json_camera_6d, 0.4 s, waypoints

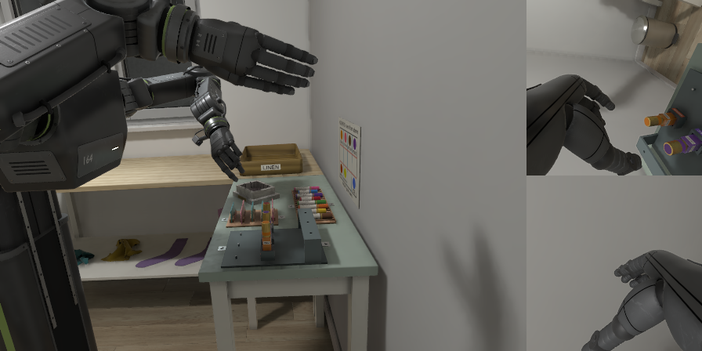R 26 -158 427, 75 -2 66, 60 45 -67, 81, tips 13 -10 103, 18 89 104, 3 90 105, -11 90 102, -24 88 86. L -62 -5 788, 62 78 13, 15 -27 95, 41, tips 13 -2 104, 12 -76 105, 5 -36 62, -8 -33 55, -18 -33 50. Base. Camera 398, -6 -96 -27
{"right": {"position": [0.026, -0.158, 0.427], "rotation": [0.280, -0.895, -0.347, 0.598, 0.446, -0.667], "gripper": 0.081, "thumb": [0.013, -0.010, 0.103], "index": [0.018, 0.089, 0.104], "middle": [0.003, 0.090, 0.105], "ring": [-0.011, 0.090, 0.102], "little": [-0.024, 0.088, 0.086]}, "left": {"position": [-0.062, -0.005, 0.788], "rotation": [-0.774, 0.567, 0.282, 0.148, -0.271, 0.951], "gripper": 0.041, "thumb": [0.013, -0.002, 0.104], "index": [0.012, -0.076, 0.105], "middle": [0.005, -0.036, 0.062], "ring": [-0.008, -0.033, 0.055], "little": [-0.018, -0.033, 0.050]}, "base": [0.000, 0.000, 0.000]}

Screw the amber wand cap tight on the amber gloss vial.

{"done": true}
